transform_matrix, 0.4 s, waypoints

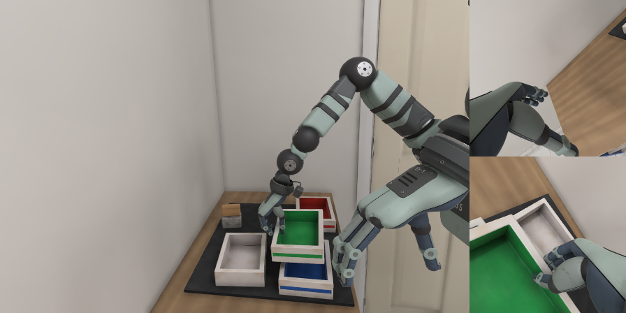R 508 -186 109, -31 2 -95, 95 -8 -31, 8, tips 14 29 105, 18 50 105, 4 49 105, -10 47 102. L 433 297 330, 0 0 -100, -100 0 0, 81, tips 13 10 103, 18 -89 104, 3 -89 105, -11 -90 102. Base. Camera 579 604 547, 4 -96 -26, -100 -3 -7
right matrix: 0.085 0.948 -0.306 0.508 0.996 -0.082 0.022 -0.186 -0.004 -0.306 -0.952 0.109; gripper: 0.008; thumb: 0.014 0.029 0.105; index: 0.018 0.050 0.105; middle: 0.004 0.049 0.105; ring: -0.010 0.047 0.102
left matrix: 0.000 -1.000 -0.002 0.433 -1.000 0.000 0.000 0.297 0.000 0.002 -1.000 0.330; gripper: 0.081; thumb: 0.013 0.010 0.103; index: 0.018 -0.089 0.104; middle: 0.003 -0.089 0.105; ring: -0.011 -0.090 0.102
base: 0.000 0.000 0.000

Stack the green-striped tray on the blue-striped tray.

right matrix: 0.076 0.945 -0.318 0.496 0.997 -0.074 0.017 -0.146 -0.007 -0.319 -0.948 0.103; gripper: 0.000; thumb: 0.013 0.050 0.096; index: 0.018 0.040 0.101; middle: 0.004 0.045 0.103; ring: -0.010 0.044 0.101
left matrix: 0.000 -1.000 -0.001 0.433 -1.000 0.000 0.000 0.297 0.000 0.001 -1.000 0.330
